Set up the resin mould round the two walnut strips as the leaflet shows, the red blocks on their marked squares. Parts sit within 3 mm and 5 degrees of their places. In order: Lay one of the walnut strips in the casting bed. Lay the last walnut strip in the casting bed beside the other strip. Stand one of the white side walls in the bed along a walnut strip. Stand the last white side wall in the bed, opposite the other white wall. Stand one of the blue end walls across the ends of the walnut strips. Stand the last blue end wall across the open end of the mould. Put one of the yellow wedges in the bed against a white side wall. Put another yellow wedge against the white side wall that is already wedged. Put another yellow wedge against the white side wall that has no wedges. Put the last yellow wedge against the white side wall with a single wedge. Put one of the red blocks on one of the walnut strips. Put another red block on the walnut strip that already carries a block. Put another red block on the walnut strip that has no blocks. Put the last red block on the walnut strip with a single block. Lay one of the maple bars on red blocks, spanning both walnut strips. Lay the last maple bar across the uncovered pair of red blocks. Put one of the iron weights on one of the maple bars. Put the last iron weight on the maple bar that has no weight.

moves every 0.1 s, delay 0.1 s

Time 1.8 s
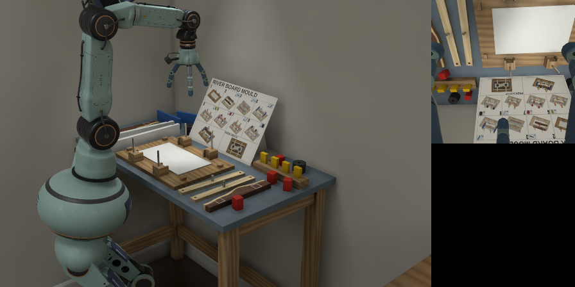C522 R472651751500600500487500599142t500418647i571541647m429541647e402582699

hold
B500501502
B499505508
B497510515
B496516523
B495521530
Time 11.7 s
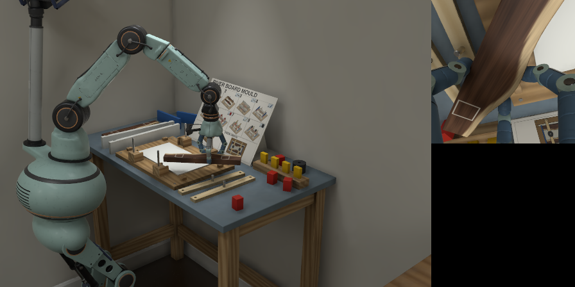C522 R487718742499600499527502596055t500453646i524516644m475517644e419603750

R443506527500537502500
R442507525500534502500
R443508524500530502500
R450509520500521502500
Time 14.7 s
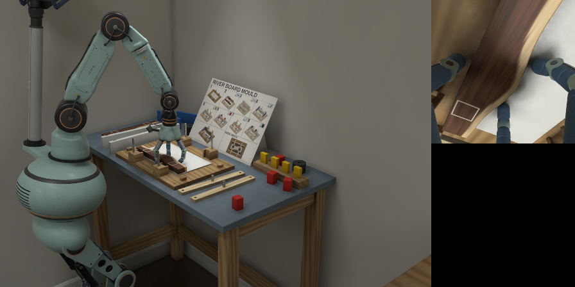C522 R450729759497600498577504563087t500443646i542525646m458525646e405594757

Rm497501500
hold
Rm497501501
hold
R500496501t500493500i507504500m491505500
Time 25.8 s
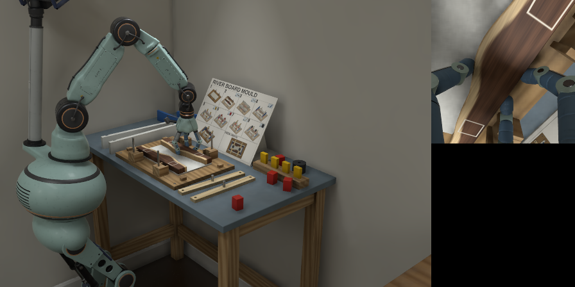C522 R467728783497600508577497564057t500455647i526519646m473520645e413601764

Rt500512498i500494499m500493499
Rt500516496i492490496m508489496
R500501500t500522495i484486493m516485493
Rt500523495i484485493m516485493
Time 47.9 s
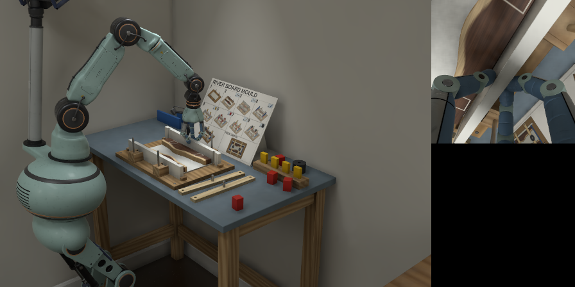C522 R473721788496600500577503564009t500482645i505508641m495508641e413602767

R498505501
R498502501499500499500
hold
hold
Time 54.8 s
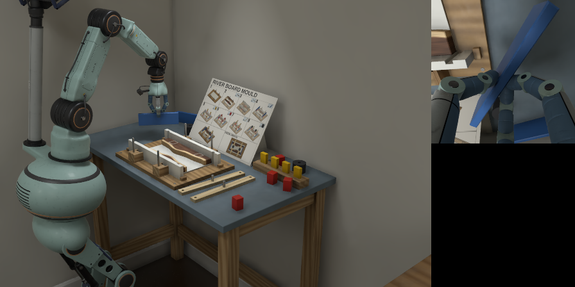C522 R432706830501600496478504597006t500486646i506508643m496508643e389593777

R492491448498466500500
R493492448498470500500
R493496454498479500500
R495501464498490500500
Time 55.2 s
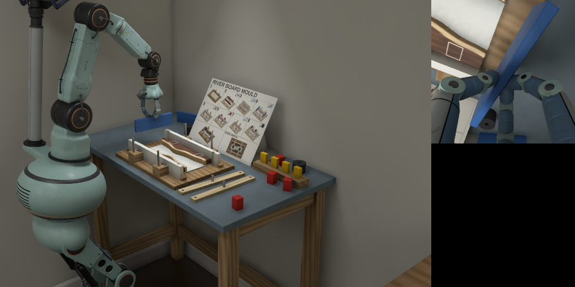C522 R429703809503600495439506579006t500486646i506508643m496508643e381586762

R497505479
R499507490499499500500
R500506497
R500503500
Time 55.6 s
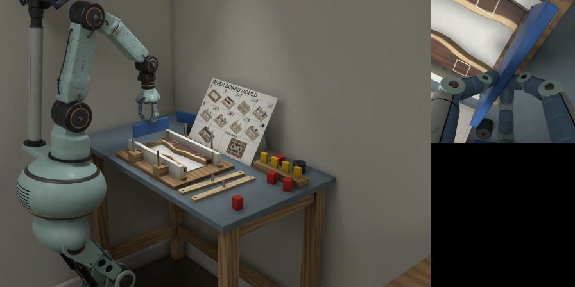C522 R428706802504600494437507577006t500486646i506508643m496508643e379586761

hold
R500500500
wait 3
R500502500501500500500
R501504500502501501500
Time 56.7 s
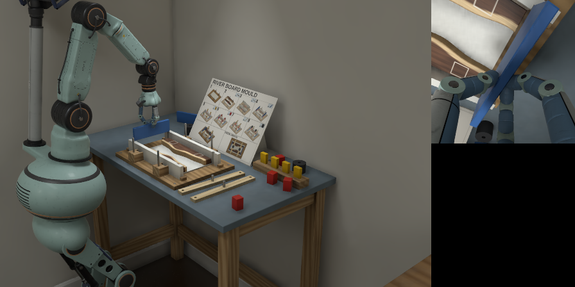C522 R428708802503600496438505578006t500486646i506508643m496508643e381586762

R500505500
R500505500
R500506500
R500506500
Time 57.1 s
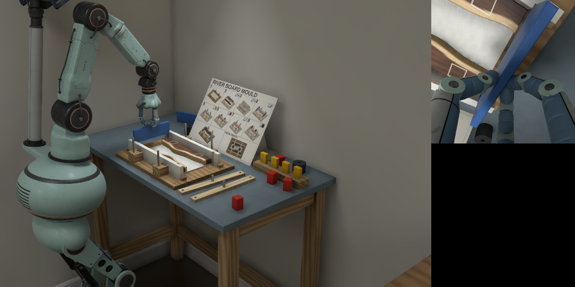C522 R428711802503600496438505578006t500486646i506508643m496508643e383587763

R500505500
R500505500
R500505500
R500505500
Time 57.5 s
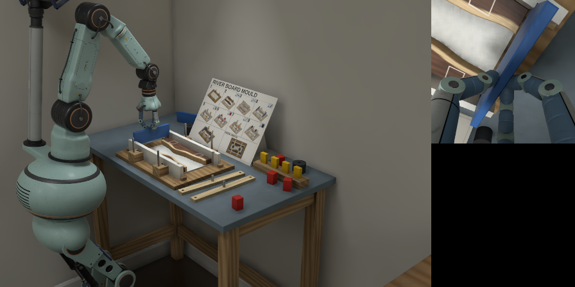C522 R428714802503600496438505578006t500486646i506508643m496508643e384587765

R500505500
R500506500
R500506500
R500505500
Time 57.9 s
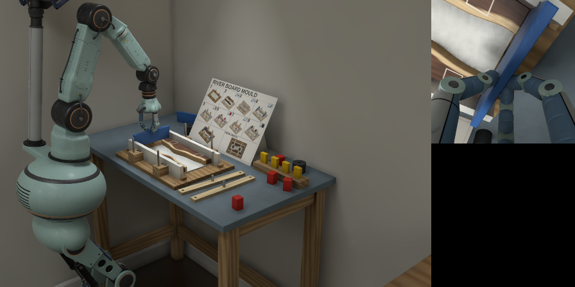C522 R428716803503600496438505578006t500486646i506508643m496508643e385588766

R499505500
R499506500
R500506500
R500505500
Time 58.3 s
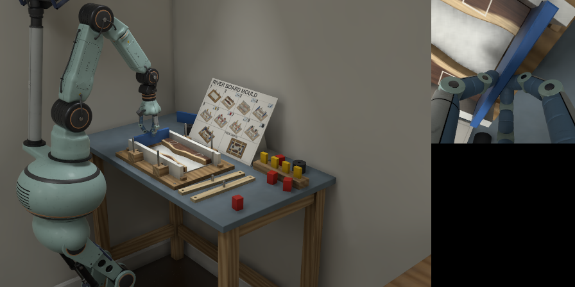C522 R428719803503600496438505578006t500486646i506508643m496508643e387589767

R500505500
R500505500
R500505500
R500505500
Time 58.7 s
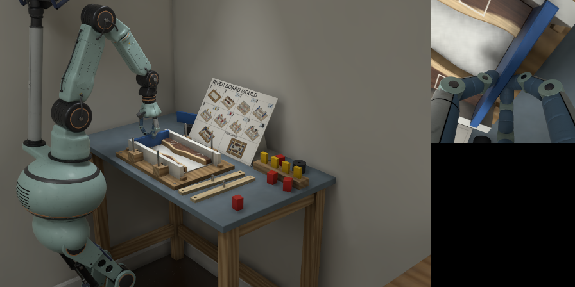C522 R428721803503600496438505578006t500486646i506508643m496508643e388590769

hold
R500501500
hold
hold
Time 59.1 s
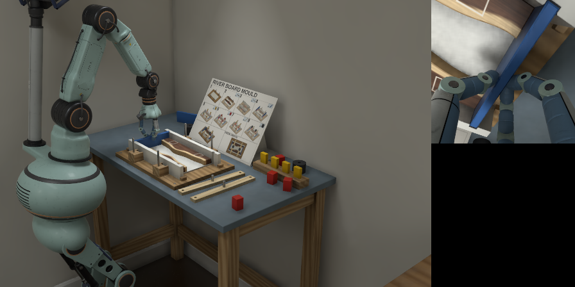C522 R428722803503600496438505578006t500486646i506508643m495508643e389590769

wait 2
R500501500t500515492i486490490m513489490
Rt500501500i499500500m501500500
Rt500498500i502501500m498501500
R500500500t500496500i503502500m497502500
R500492500t500490500i510504501m489504501
R501481500t500476499i521509502m477509502
R502474505t500481499i520508502m478508502
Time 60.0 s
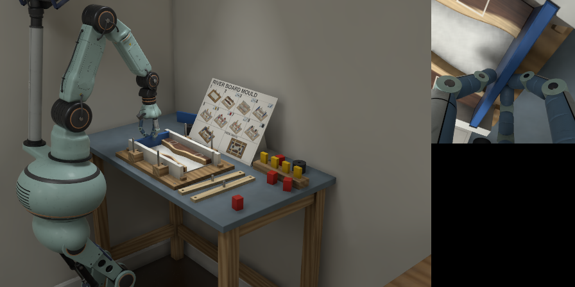C522 R428720803503600496438505578021t500477647i513511644m488512644e386589767

R505474512t500489500i515506502m484506502
R512485525500501500500t500498500
R519497538500504500500m496501501
R525504551501512501500t500501500i502500500m498500500
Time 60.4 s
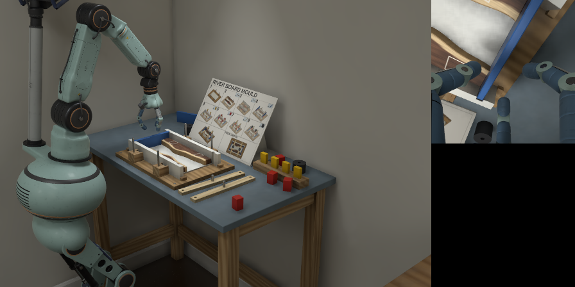C522 R432711810503600496439505579057t500462646i531518647m469519647e387590770

R528506557503521501500
R529506559504527501500i501500500
R528506559504530501500
R529507560504532500500
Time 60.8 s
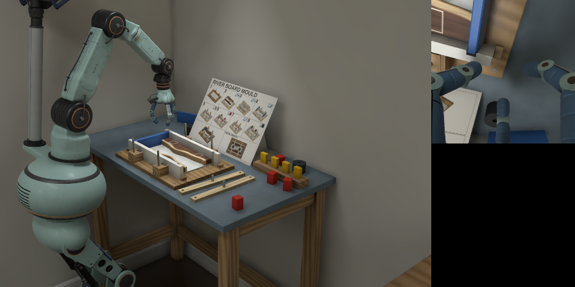C522 R444713834500600498467501594058t500463646i532518647m468519647e399601785

R529507560504532499500
R529507560505532499500
R528506560505532499500
R529506559504531498500
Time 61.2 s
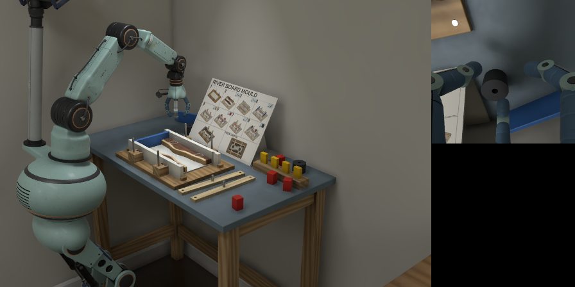C522 R456716860501600503514497599058t500463646i532518647m468519647e408618800

R528506557504528498500
R524506550503520498500
R520505539502511498500
R514504527502505499500
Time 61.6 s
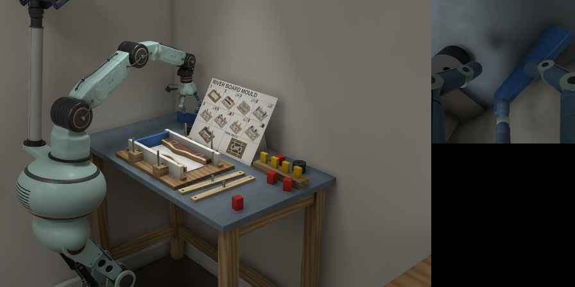C522 R467718883504600506547493588058t500463646i532518647m468519647e413642813

R508502516
R504501508
hold
hold
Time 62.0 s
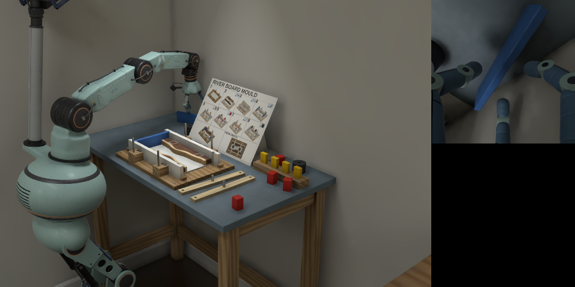C522 R470719889505600507549492587058t500463646i532518647m468519647e415653816

hold
R500501501
Rt500506500i495497500m505497500
R500504501t500512500i489494500m510494500
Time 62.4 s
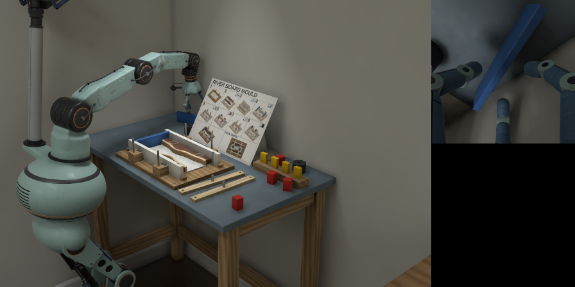C522 R470719890505600507549491587058t500463646i532518647m468518647e415653816

R501508500t500512500m510494500
R501512500t500512500i489494500m510494500
R501513501t500512500i489494500m511494500
R500512501t500512500i489494500m511494500
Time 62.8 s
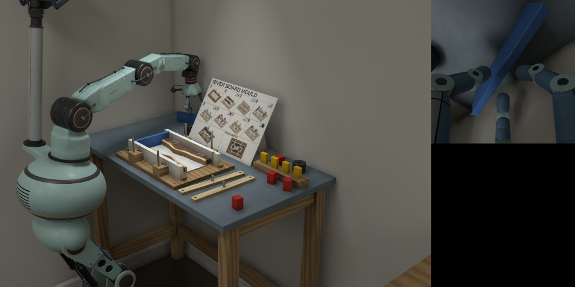C522 R470723890505600507549491587030t500478647i520512647m479512647e415655816

R500509500t500502499i496498498m504498498
R500505500t500510494i486491491m514492491
Rt500520488i476485482m524485482
Rt500526483i471482475m529482476
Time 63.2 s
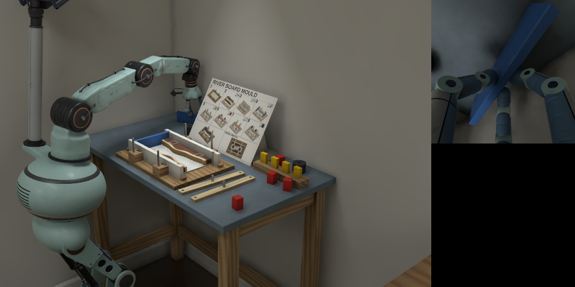C522 R470726890505600507549491587011t500484645i510508644m490508643e415656816

Rt500526484i477483480m522484481
hold
Rm521484481
Ri478483480
hold
R500498500
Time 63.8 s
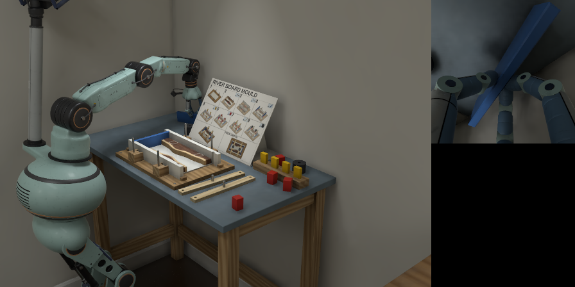C522 R471727890505600507549491587006t500485645i505507642m495507642e415656816

R500491499
R499481497
R493470489
R485462479500498500500
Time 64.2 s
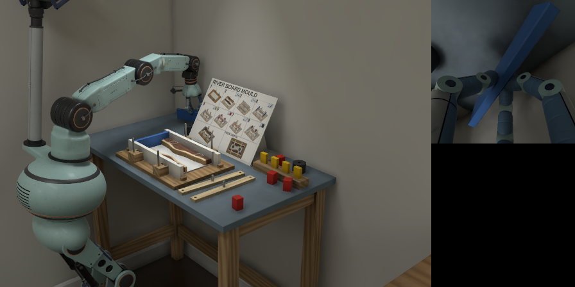C522 R469719888505600507549491587006t500485645i505507642m495507642e414648815

R475462466499493500500
R468468456499489501500
R465474449498484501500
R466479447497480501500
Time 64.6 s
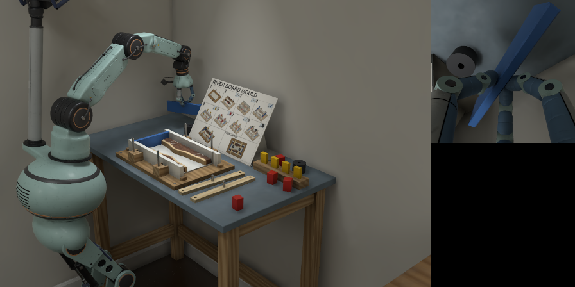C522 R457705870504600507535492593006t500485645i505507642m495507642e405616800

R469482444497479501500
R475484442497478501500
R484485438497478501500
R492487436496478501500
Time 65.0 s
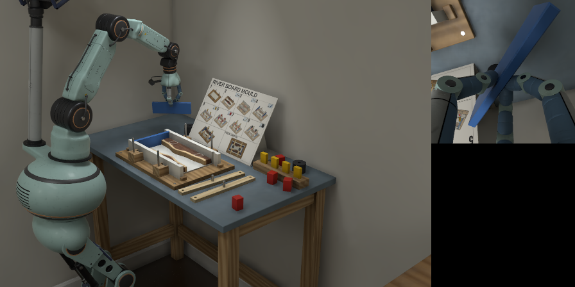C522 R446698845502600505503495600006t500485645i505507642m495507642e395598782

R502489436496478501500
R510490435497478501500
R517492436497478500500
R523494436497477499500
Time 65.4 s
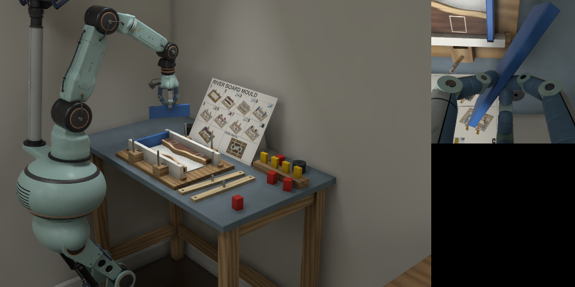C522 R448694817501600502471498596006t500485645i505507642m495507642e389590768

R525494438497478499500
R526494438497479499500
R526495437497482499500
R526494437497485499500
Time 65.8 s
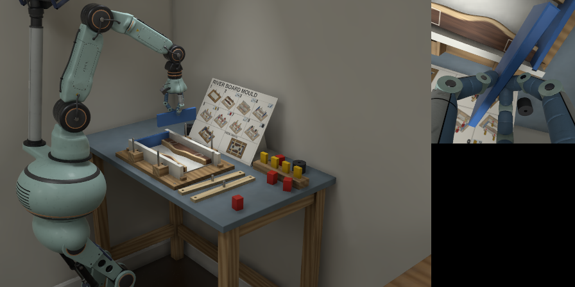C522 R459691791502600500443501582006t500485645i505507642m495507642e388588760

R526494437498490500500
R526495437498495500500
R526499436
R526503438
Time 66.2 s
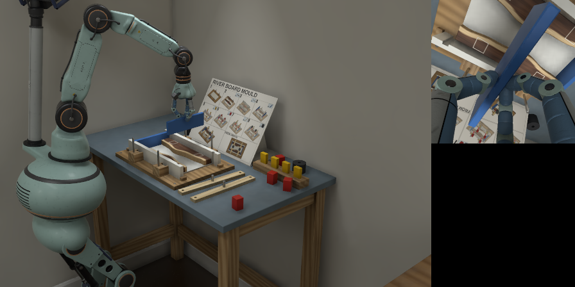C522 R469689764502600499436502577006t500485645i505507642m495507642e391588755

R524513443
R520523451
R514530468
R508532483
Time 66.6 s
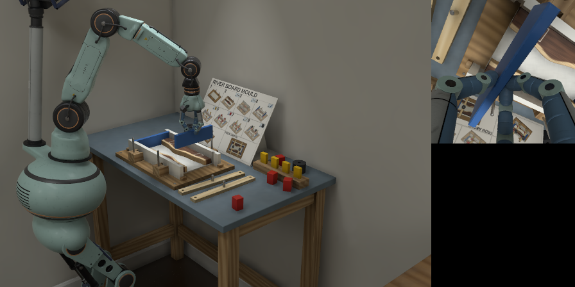C522 R477698744502600498436502577006t500485645i505507642m495507642e401591751

R503526494
R502516498
R501508499
R500503500
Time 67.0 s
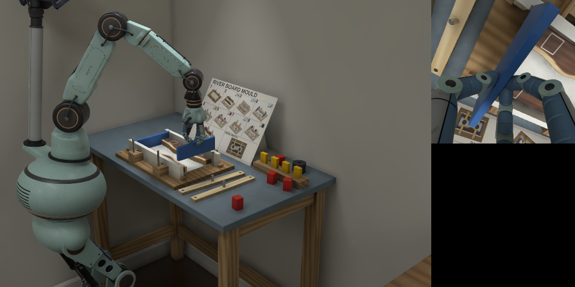C522 R478706743502600498436503577006t500485645i505507642m495507642e406594750

R500501500
hold
R500500500
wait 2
R500502500
R500504500
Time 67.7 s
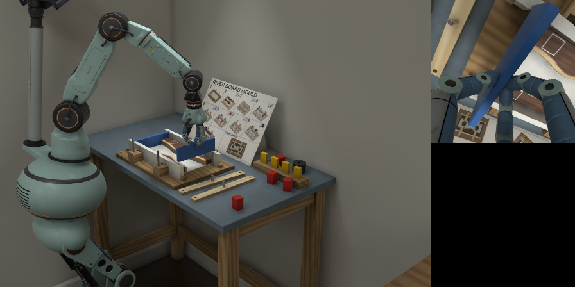C522 R478706743502600498436503577006t500485645i505507642m495507642e406594750

R500506500
R500506501
R500505501
R500505500
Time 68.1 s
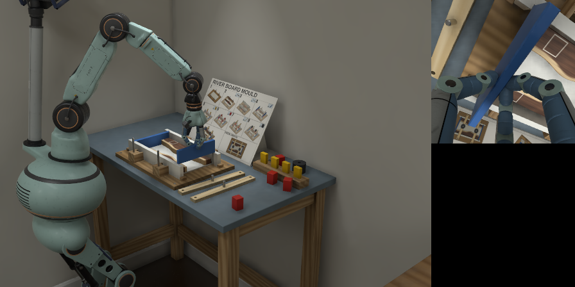C522 R478709743502600498436503577006t500485645i505507642m495507642e407595750

R500505500
R500505500
R500505500
R500506500
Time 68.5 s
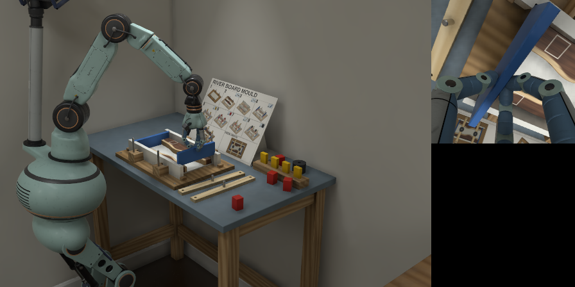C522 R478711743502600498436503577006t500485645i505507642m495507642e408595750

R500506500
R500505499
R500505499
R500505500
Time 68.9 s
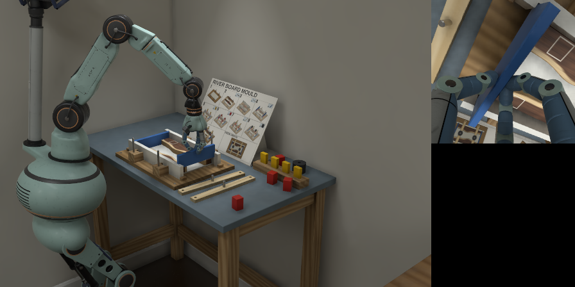C522 R478714743502600498436503577006t500485645i505507642m495507642e410596750

R500505500
R500506500
R500506500
R500506500
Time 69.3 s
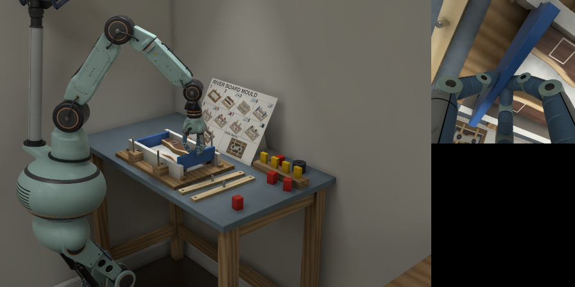C522 R478716743502600498436503577006t500485645i505507642m495507642e411597750

R500505500
R500505500
R500505500
R500505500
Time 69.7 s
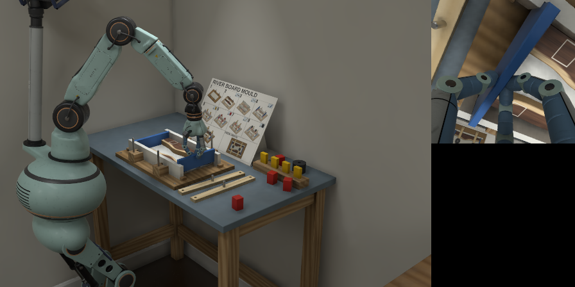C522 R478719743502600498436503577006t500485645i505507642m495507642e413598750

R500505500
R500506500
R500506500
R500505500
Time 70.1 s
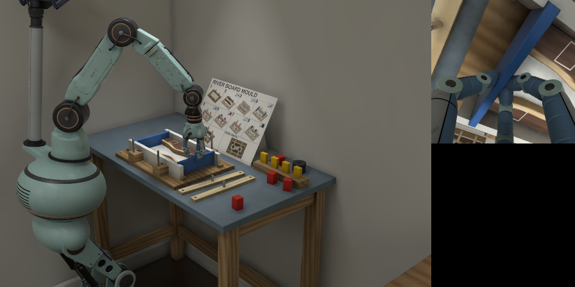C522 R478721743502600498436503577006t500485645i505507642m495507642e414599750

R500503500
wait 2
R500502500t500515493i487490491m513490491
Rt500501499i498499499m501499499
Rt500498500i502501500m498501500
R500501500t500496500i503502500m497502500
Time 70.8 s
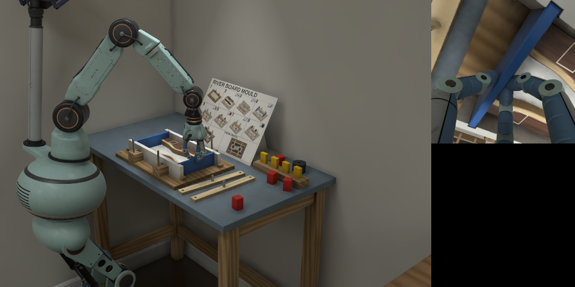C522 R478722743502600498436503577008t500484645i506508643m494508642e414599750

R501492500t500491500i510505501m491504501
R501481501t500479501i521509503m480509504
R503473506500501500500t500484501i520508503m480508504
R506471513500503500500i515505503m485506503
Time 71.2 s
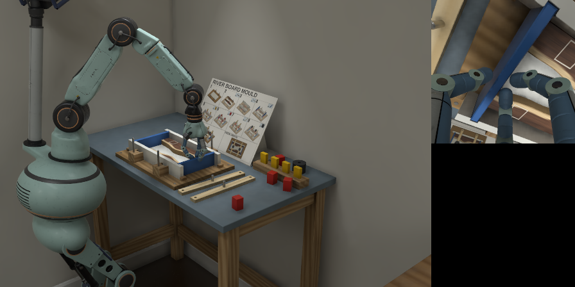C522 R478717743502600498436503577037t500469646i520514645m481514644e411597751

R510473523500510500500
R514477531500518501500m496501501
R519482541500530501500
R522487548500539500500
